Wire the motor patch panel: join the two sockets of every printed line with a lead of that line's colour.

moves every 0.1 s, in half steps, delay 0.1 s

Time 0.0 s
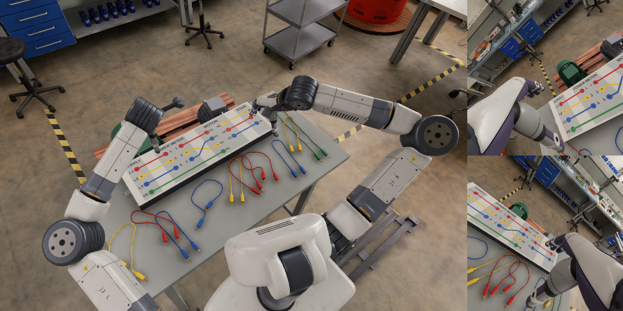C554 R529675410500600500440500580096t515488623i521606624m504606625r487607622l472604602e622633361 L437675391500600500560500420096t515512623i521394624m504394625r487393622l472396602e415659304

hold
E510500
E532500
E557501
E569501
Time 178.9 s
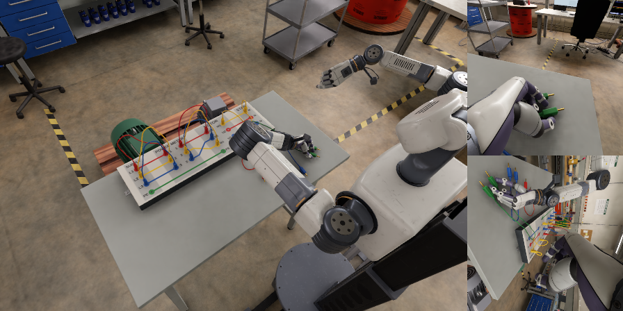C554 R601705495443570544438499421013t515527624i515567625m507544574r490540566l479539559e708671451 L594758440560576476462500407011t515471624i515434626m506457574r490460566l478461559e516668384

Lt499496500i500506500
Lt500493498i501509497m500500499
Lt500486495i502516494m500500497r500500497l501499498
Lt501480492i503519492
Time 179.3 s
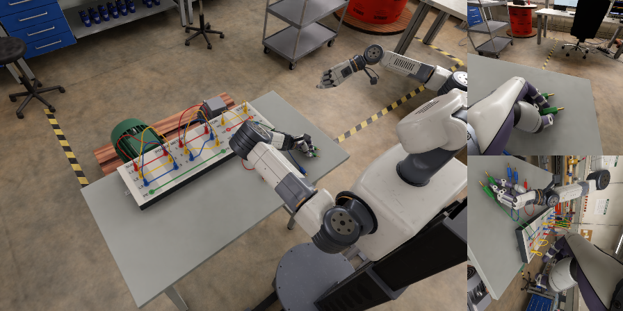C554 R601705495443570544438499421013t515527624i515567625m507544574r490540566l479539559e708671451 L594758440560576475462500407002t516466625i516441626m506457574r490460566l478461559e516668384

Lt501488496i502511496m500500497r500500497l501499497
L500494500t500490497i501509497m500500497r500500497
L500480500m500500497l500500498
L497462498m500500497r500500497l500500498
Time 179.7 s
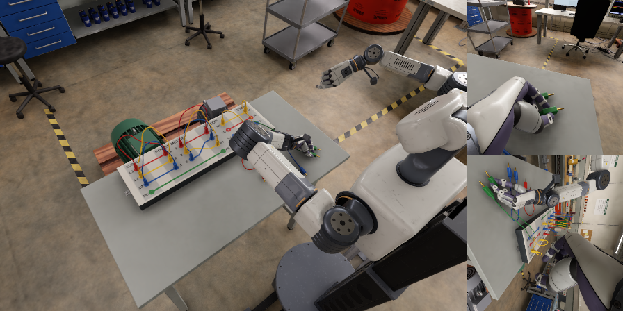C554 R601705495443570544438499421013t515527624i515567625m507544574r490540566l479539559e708671450 L594757440560576475462500407001t516465624i516441625m507456570r490460562l479460556e516667384

L494446495m500500497r500500497l500500498
L492450494
L495470496m500500497r500499498l500499498
L498490499
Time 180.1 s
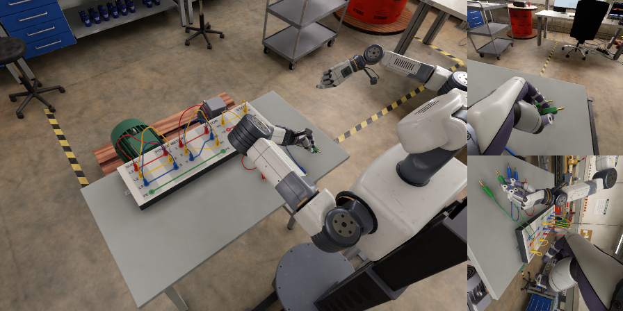C554 R601705495443570544438499421013t515527624i515567625m507544574r490540566l479539559e708671451 L593749439560577476462500407001t516465624i516441625m507456567r490460559l479460554e515658382

hold
Lm500499498r499499499l500499499
hold
L500500500
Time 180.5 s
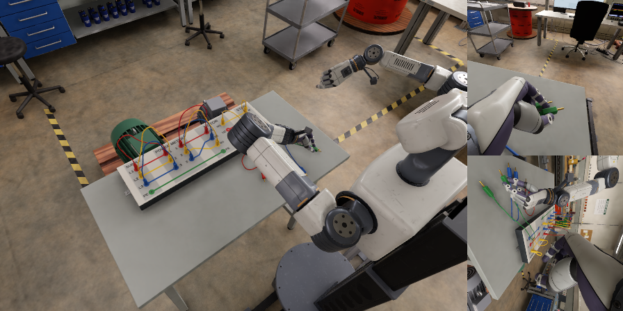C554 R601705495443570544438499421013t515527624i515567625m507544574r490540566l479539559e708671451 L592746439560576475462500407001t515465624i516441625m507456564r490459557l478458552e514657381

L498492499500502503500r500499499l500500499
L498476496503502507500
L497450493506502512500
L495420489509504519500
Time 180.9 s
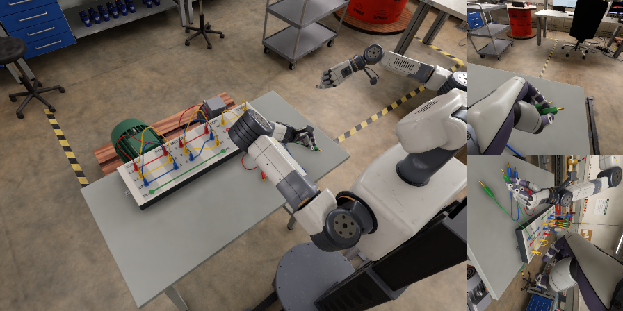C554 R601705495443570544438499421013t515527624i515567625m507544574r490540566l479539559e708671451 L592743438557579476461500408001t515465624i516441625m507455563r490458556l478458551e515654381

L493402485511506525500t501489496i502511496r500499499
L496396482512506528500t501486495i502513495
L496408485510504524500t502483494i503516494r500499500
L495428489507504517500t502481493i503518493
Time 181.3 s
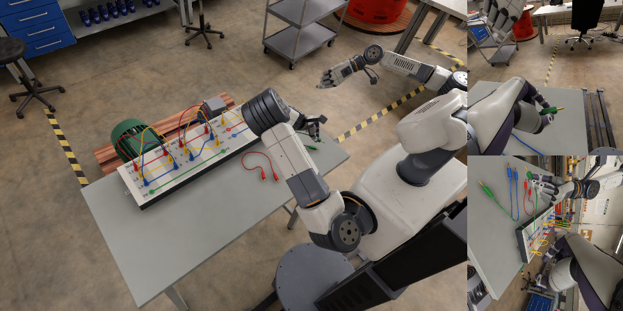C554 R601705495443570544438499421013t515527624i515567625m507544574r490540566l479539559e708671451 L590723436540590482458500409001t516464624i516441625m507455563r490457556l478458551e523629375

L497454493505504511500t502479491i504520491
L498480499t501486495i502514495m500500499
Lt501491497i501510497
L499500502500500500500
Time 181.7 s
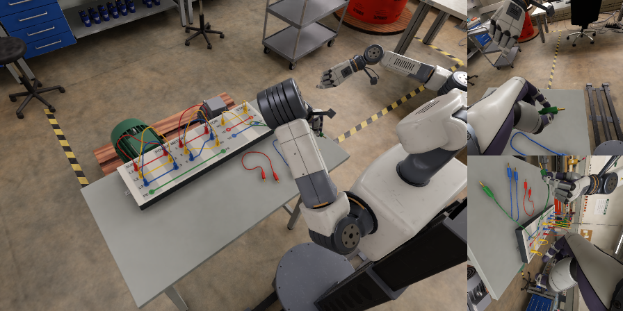C554 R601705495443570544438499421013t515527624i515567625m507544574r490540566l479539559e708671451 L589714434534593484456500410001t515464624i517441625m507455563r490457556l478458551e530616369

hold
hold
hold
R509500504 L490494493
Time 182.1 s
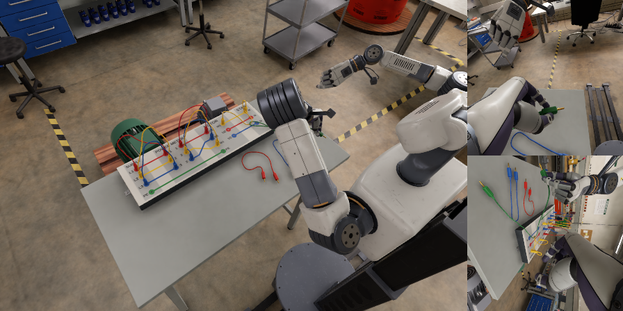C554 R601705495443570544438499421013t515527624i515567625m507544574r490540566l479539559e708671451 L589714434534593484456500410001t515464624i516441625m507455562r490457556l478458551e531616369

R521498508 L481486486500502500500
R539496511 L466476475502504501500
R553494516 L452468468500506503500e472480450
R560494519 L445464460499508502500e462484440
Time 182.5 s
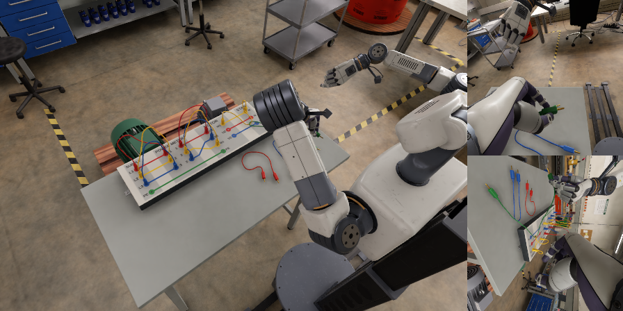C554 R605704497443570544438499421013t515527624i515567625m507544574r490540566l479539559e710671449 L585712432533593484455500411001t515464624i516441625m507455562r490457556l478458551e528613365

R562494520 L440462460500508500500t502489497i502512496e460488436
R566494521 L438462460500508500500e464486434
R566494521 L439462458500508503500t502487496i503514495e472484436
R559494518 L442460458500508503500t502484494i503517493e469490433
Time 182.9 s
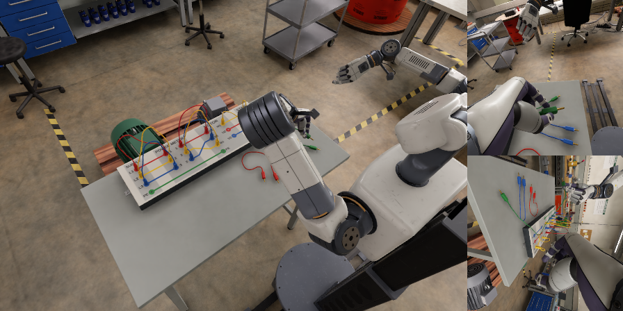C554 R619703501443570544438499421013t515527624i515567625m507544574r490540566l479539559e716672444 L572704423532593482450500413001t516464624i516441625m507455562r490457556l478458551e520610351

R548496515 L443460459499508502500t502482493i503519492e462502433
R533496512 L439462461499508502500t502479491i502521491e457512432
R517498507 L439462461502508501500t503477490i503523490e457518432
L442464461500508500500e457522432
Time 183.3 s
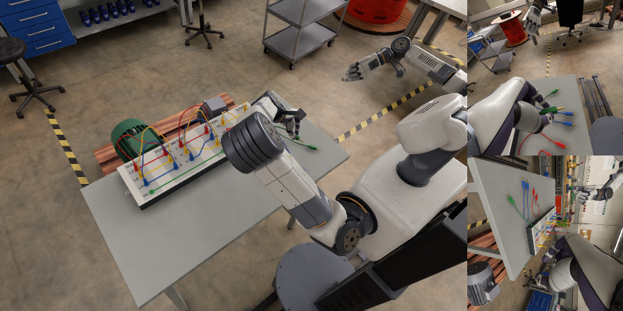C554 R630702505443570544438499421013t515527624i515567625m507544574r490540566l479539559e719672441 L557694413529594481445500417000t516464624i516441625m507455562r490457556l478458551e512610336

L445464463499508502500t503481493i504520492e460528439
L458472472t502484494i502517493e468528452
R500500500 L471482482499504502500t503482493i502520492e475524467
L486490492t502483494i501518493e483518483
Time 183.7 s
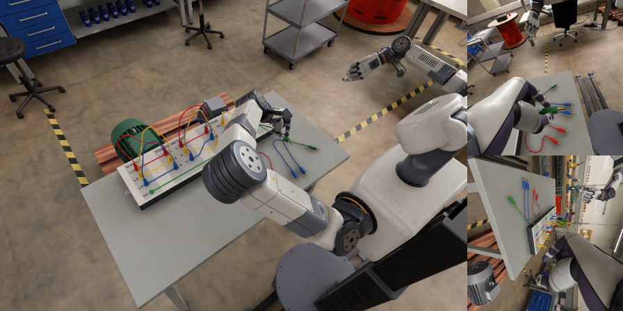C554 R631702505443570544438499421013t515527624i515567625m507544574r490540566l479539559e719672441 L547687406528594480441500419000t516463624i516441625m507455562r490457556l478458551e503616323

Lt502491497i501510496r500500499e489512495
L500500500500500500500
hold
Li502510497
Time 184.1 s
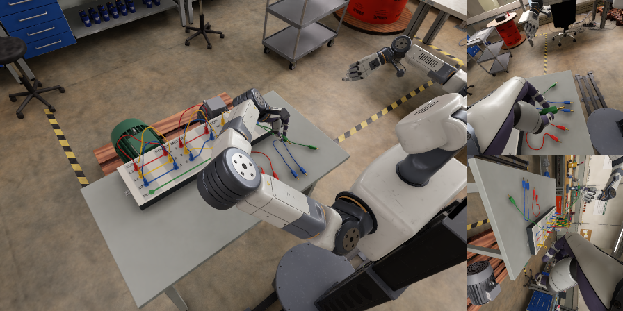C554 R631702505443570544438499421013t515527624i515567625m507544574r490540566l479539559e719672441 L545687405527594479441500419001t516464624i516441625m507455562r490457555l478458551e500619320

hold
hold
B500506500
B500517500
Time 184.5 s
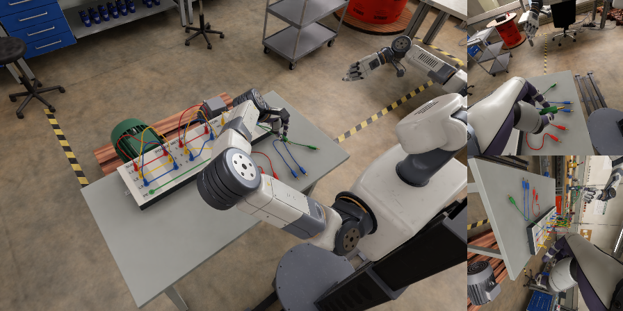C554 R631702505443570544438499421013t515527624i515567625m507544574r490540566l479539559e719672441 L545687405527594479441499419001t516464624i516440625m507455562r490457555l478458551e500619320

B499529500
B499540500
B500549500
B499557499
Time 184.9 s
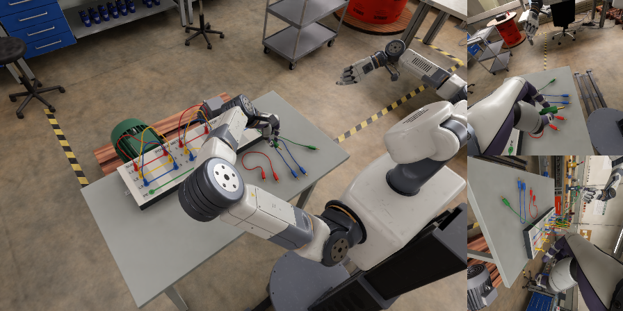C554 R620702497443570544438499421013t515527624i515567625m507544574r490540566l479539559e710672434 L535686397527594479441499420001t516464624i516440625m507455562r490457555l478458551e491619314

B499562499
B499565500
B499566500
B499564500
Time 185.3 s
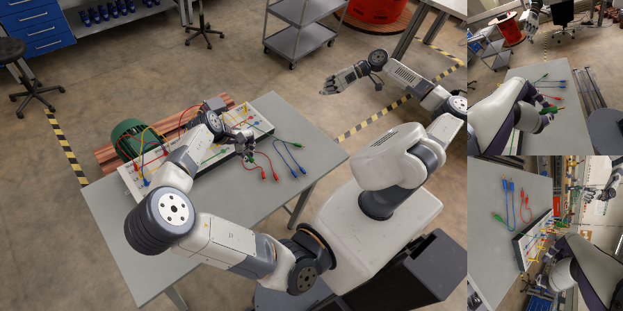C554 R601702483443570544438499421013t515527624i515567625m507544574r490540566l479539559e689672418 L516687383527594479441499420001t516464624i516440625m507455562r490457555l478458551e470619298

B499559499
B499552499
B499544500
B500533500
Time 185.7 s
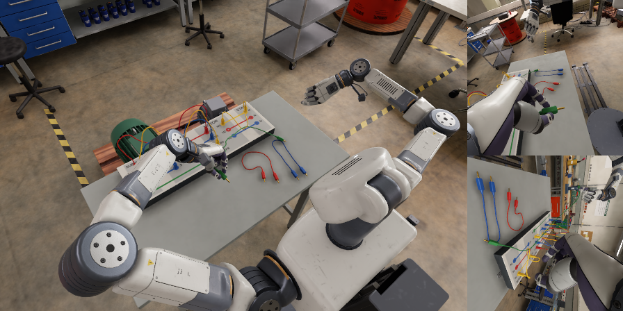C554 R578702465444570544438500422013t515527624i515567625m507544574r490540566l479539559e668672403 L492687365527594479440500420001t516464624i516440625m507455562r490457555l478458551e449619283

B500522500
B500511500
hold
hold
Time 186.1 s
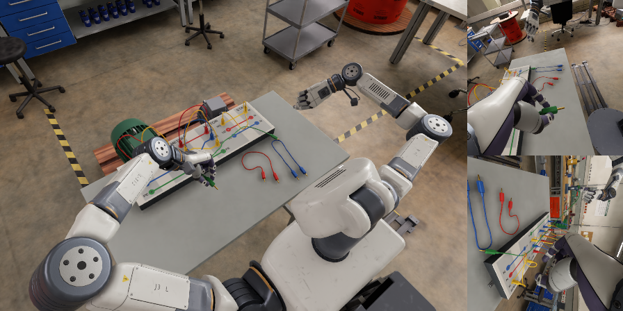C554 R570702460444570544438500422013t515527624i515567625m507544574r490540566l479539559e660672396 L485687361527594480440500420001t516464624i516440625m507455562r490457555l478458551e440619277

hold
hold
hold
hold
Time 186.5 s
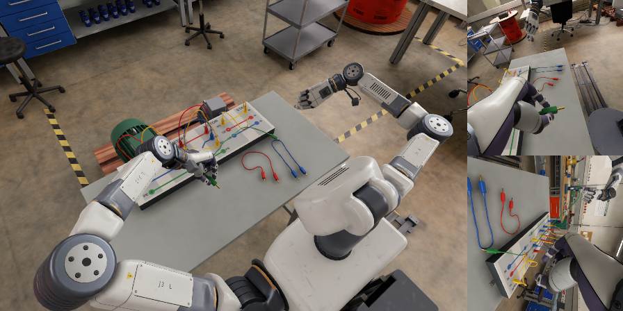C554 R572702461443570544438499422013t515527624i515567625m507544574r490540566l479539559e660672397 L486687361527594479440499420001t516464624i516440625m507455562r490457555l478458551e441619277

hold
hold
hold
L495496494
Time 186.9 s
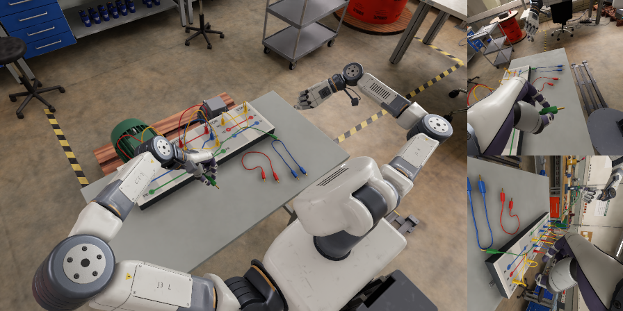C554 R571702461443570544438499422013t515527624i515567625m507544574r490540566l479539559e660672397 L486687361527594479440499420001t516464624i516440625m507455562r490457555l478458551e440619277

L488490486e490510480
L480480476e483520466
L474474467502500501500e481526454
L471470462e480534449
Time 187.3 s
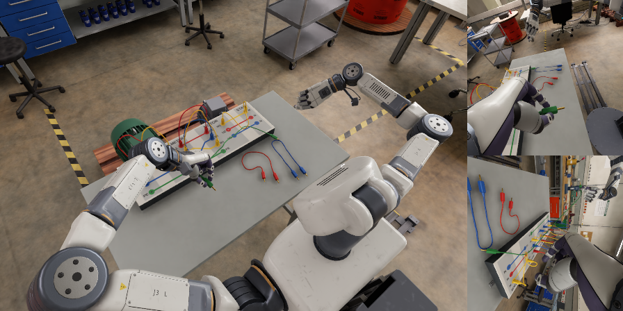C554 R571702461443570544438499422013t515527624i515567625m507544574r490540566l479539559e660671397 L483684357527594480440500420001t516464624i516440625m507455562r490457555l478458551e438621273

L469468461e479540450
L468468462500500503500e487530453
L468468462e490528456
L468468462e489532457
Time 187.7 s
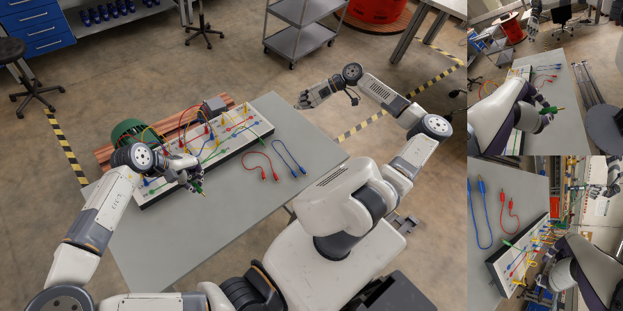C554 R571702461443570544438499422013t515527624i515567625m507544574r490540566l479539559e660672397 L476677349526595481441500420001t516464624i516440625m507455562r490457555l478458551e435629261

L468468462502500501500e492530460
L469466461e492532463
L469466461e494530467
L472464463500500503500
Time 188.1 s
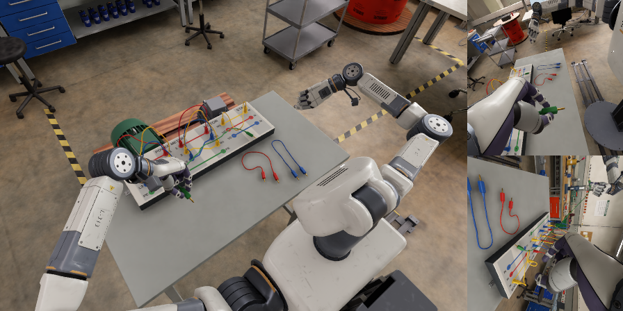C554 R571702461443570544438499422013t515527624i515567625m507544574r490540566l479539559e660672397 L469670341525595482441500419001t516464624i516440625m507455562r490457555l478458551e433636252

L477458466
L482454470502498504500
L485452470504498505500e500512483
L487450471504498505500e499510487
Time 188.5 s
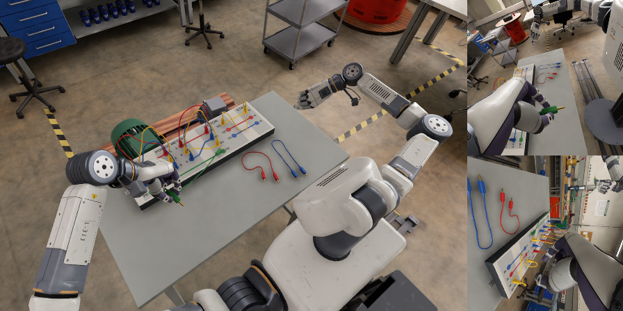C554 R571702461443570544438499422013t515527624i515567625m507544574r490540566l479539559e660672397 L464660333523596484442500419001t516464624i516440625m507455562r490457555l478458551e433639246

L485450472502498504500t502490497i501512496
L487450471502498504500t502491497i501511496
L488450472502498504500
L487448471503498507500
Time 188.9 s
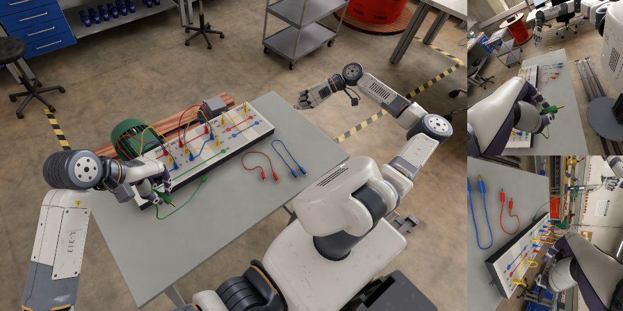C554 R571702461443570544438499422013t515527624i515567625m507544574r490540566l479539559e660671397 L461650327520597486443500418001t517464624i516441625m507455562r490457555l478458551e434640243

L487448471
L487450471502500504500
L485452472504498505500e501500498
L489458475504498505500
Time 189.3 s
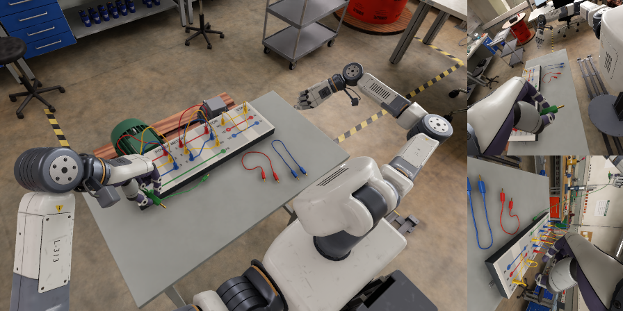C554 R571702461443570544438499422013t515527624i515567625m507544574r490540566l479539559e660671397 L458638321517598489444500417001t517464624i516441625m507455562r490457555l478458551e435638242

L491466479
L495476487500500503500
L498488496
L498496499t500490497
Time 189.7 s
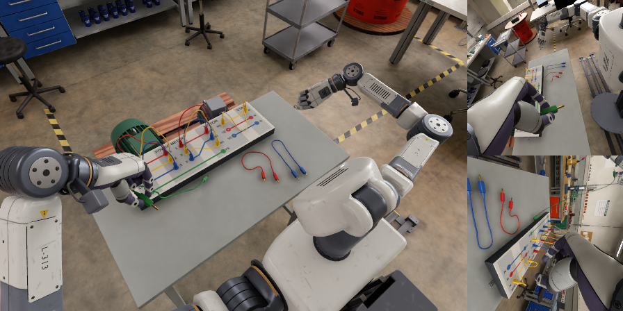C554 R571702461443570544438499422013t515527624i515567625m507544574r490540566l479539559e660672397 L456632317514599490445500417001t517464624i516441625m507455562r490457555l478458551e435637242

hold
L500500500
hold
hold
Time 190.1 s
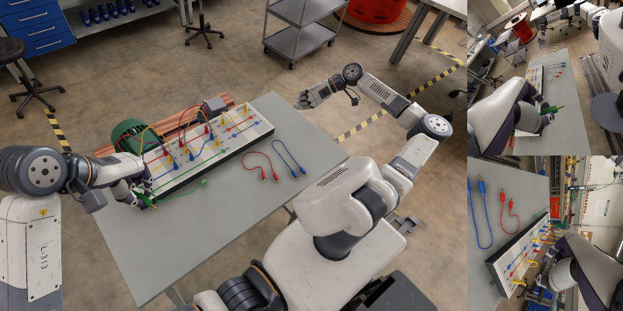C554 R571702461444570544438499422013t515527624i515567625m507544574r490540566l479539559e660672397 L456632317514599490445500417001t517464624i516441625m507455562r490457555l478458551e435637242

hold
hold
hold
hold
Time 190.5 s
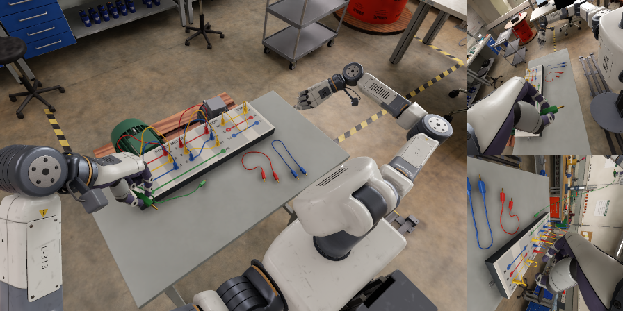C554 R571702461443570544438499422013t515527624i515567625m507544574r490540566l479539559e660672397 L456632317514599490445500417001t517464624i516441625m507455562r490457555l478458551e435637242

hold
Lt499490497
hold
hold
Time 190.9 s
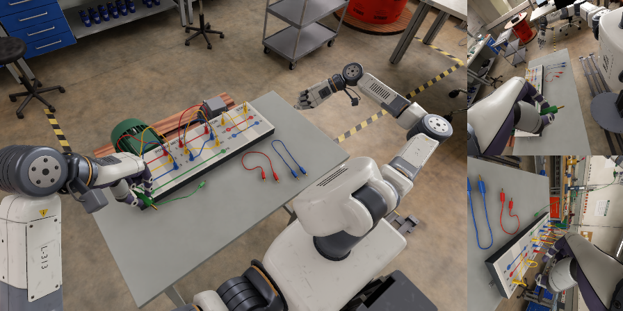C554 R571702461444570544438499422013t515527624i515567625m507544574r490540566l479539559e660672397 L456632317514599490445500417001t516464624i516441625m507455562r490457555l478458551e435637242

hold
hold
hold
hold
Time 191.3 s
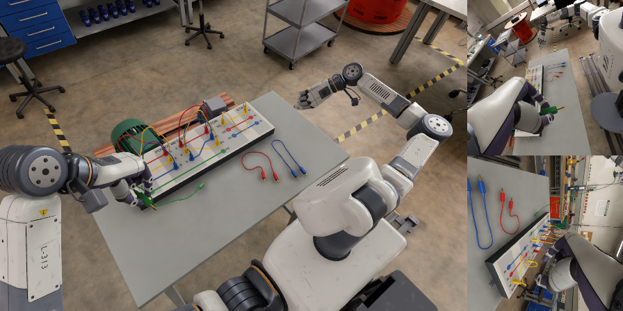C554 R571702461444570544438499422013t515527624i515567625m507544574r490540566l479539559e660672397 L456632317514599490445500417001t515464624i516441625m507455562r490457555l478458551e435637242

hold
hold
hold
hold
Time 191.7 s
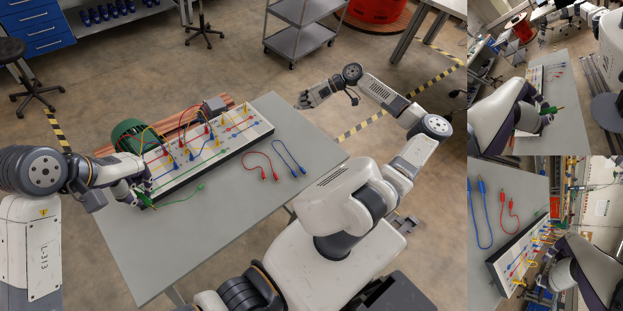C554 R571702461444570544438499422013t515527624i515567625m507544574r490540566l479539559e660672397 L456632317514599490445500417001t515464624i516441625m507455562r490457555l478458551e435637242

hold
hold
hold
hold
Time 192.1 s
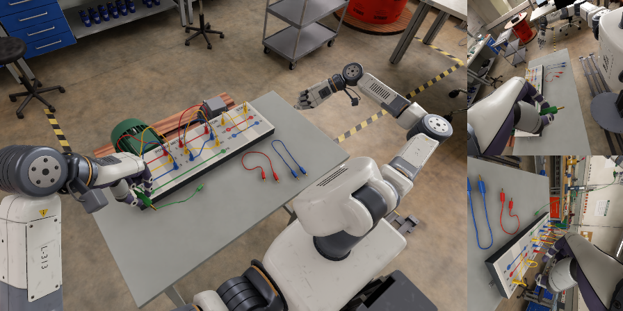C554 R571702461444570544438499422013t515527624i515567625m507544574r490540566l479539559e660672397 L456632317514599490445500417001t515464624i516441625m507455562r490457555l478458551e435637242

hold
hold
hold
hold
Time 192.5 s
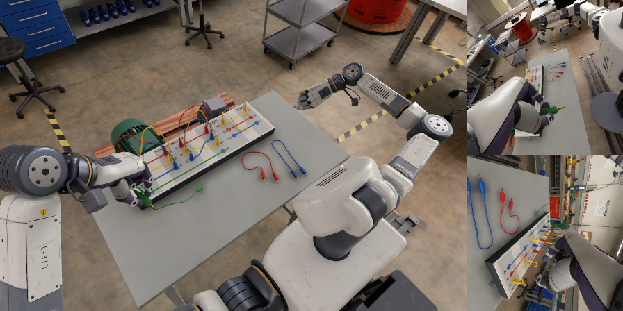C554 R571702461444570544438499422013t515527624i515567625m507544574r490540566l479539559e660672397 L456632317514599490445500417001t515464624i516441625m507455562r490457555l478458551e435637242

hold
L508492503
L518482506
L533468509498502499500
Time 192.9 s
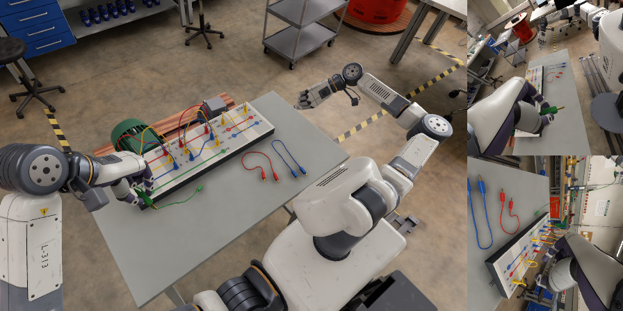C554 R571702461444570544438499422013t515527624i515567625m507544574r490540566l479539559e660672397 L457631317514598490445500417001t515464624i516441625m507455562r490457555l478458551e436637242

L545458513498504499500
L552452517500506497500
L554446517500506497500t501489496i501509497
L553448516497504498500
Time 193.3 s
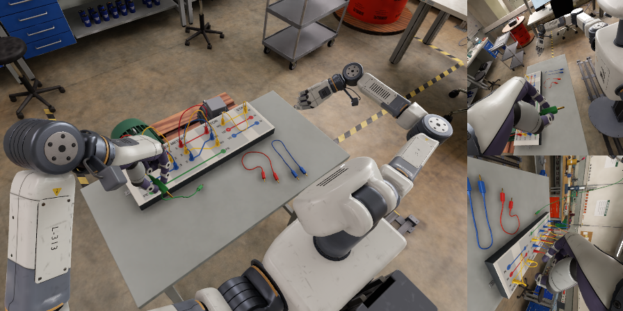C554 R571702461444570544438499422013t515527624i515567625m507544574r490540566l479539559e660672397 L467621320515598489442500419001t515464624i516441625m507455562r490457555l478458551e438629246

L554448517497504498500e527450527
L554448517500504497500
L554448517500504497500
L552454520498506496500
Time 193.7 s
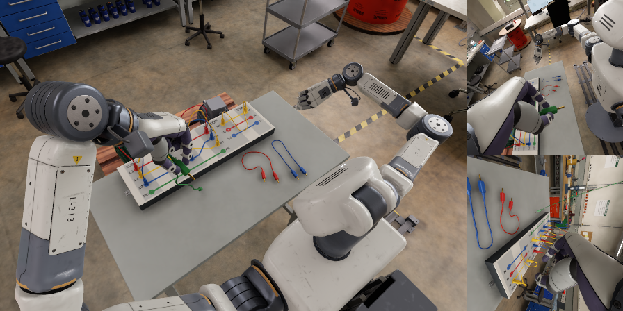C554 R571702461444570544438499422013t515527624i515567625m507544574r490540566l479539559e660672397 L479610324516598487439500420001t516464623i516440625m507455562r490457555l478458551e443619253

L549460525498506496500
L543466529498506496500
L539470531498508496500
L539472531498508499500
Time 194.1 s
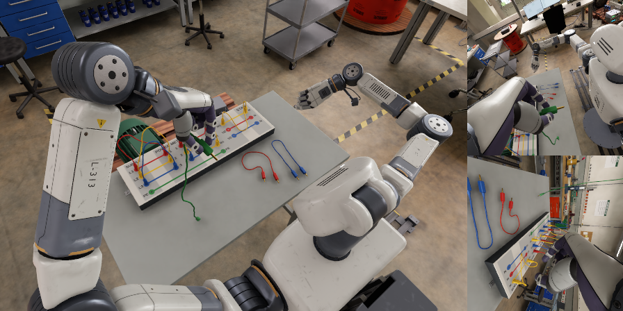C554 R571702461444570544438499422013t515527624i515567625m507544574r490540566l479539559e660672397 L489601329518597485436500423001t516464623i516440625m507455562r490457555l478458551e449611261

L538472530498506499500
L533478523500504497500
L523486516500504497500
L509494509
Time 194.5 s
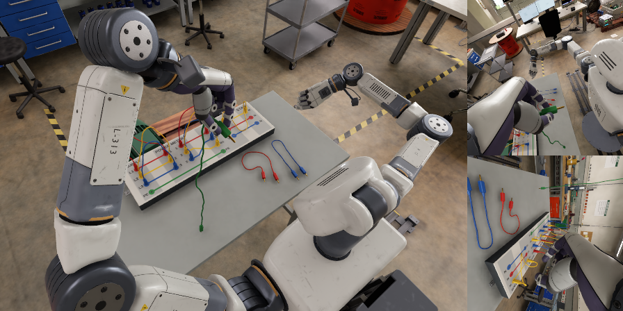C554 R571702461444570544438499422013t515527624i515567625m507544574r490540566l479539559e660672397 L496596335518597483432500426001t516464623i516440625m507455562r490457555l478458551e454606270

L500500503
L497512505
L494526508
L492540511
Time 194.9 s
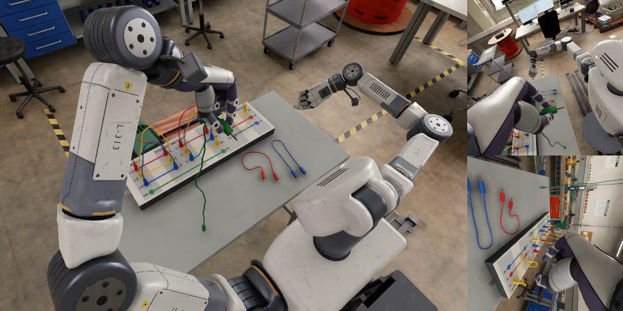C554 R571702461443570544438499422013t515527624i515567625m507544574r490540566l479539559e660672397 L497597336519597483432500427001t516464623i516440625m507455562r490457555l478458551e454605271

L488550513e481516489
L486556517e479518488
L486556517
L484556518498500499500
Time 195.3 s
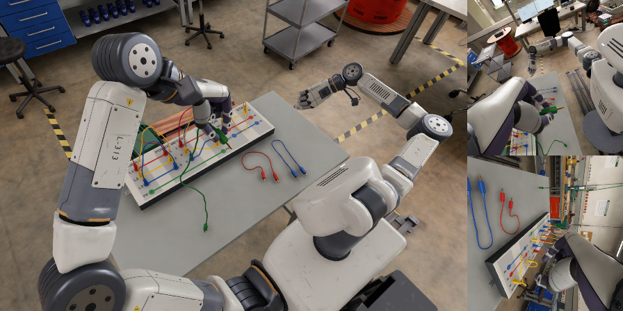C554 R571702461443570544438499422013t515527624i515567625m507544574r490540566l479539559e660672397 L495608339519597482432500427001t516464623i516440625m507455562r490457555l478458551e450609269

L481556523
L475556529498500499500
L469556529498500496500
L466556530496500495500
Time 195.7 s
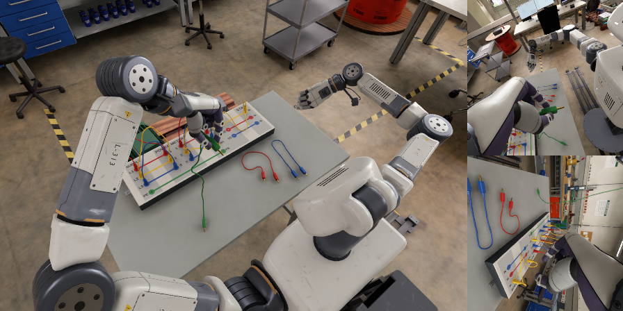C554 R571702461443570544438499422013t515527624i515567625m507544574r490540566l479539559e660671397 L491619344520596481431500427001t516464623i516440625m507455562r490457555l478458551e445614269

L465558532495500497500
L467556533498500496500
L467556533498500496500
L467558533495500497500
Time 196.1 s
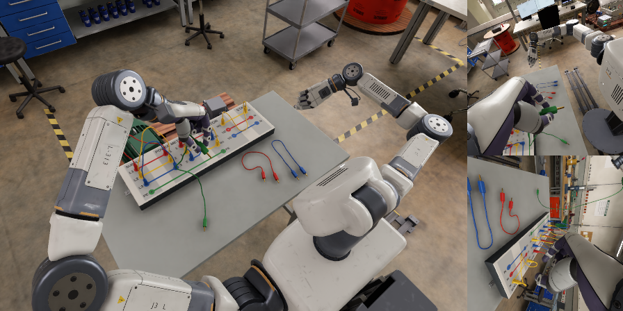C554 R571702461444570544438499422013t515527624i515567625m507544574r490540566l479539559e660671397 L483633351523595478431500427001t516464623i516440625m507455562r490457555l478458551e440620273

L467558533495500497500e489518519
L467556533498500496500
L466556530498500496500
L465560524495500497500
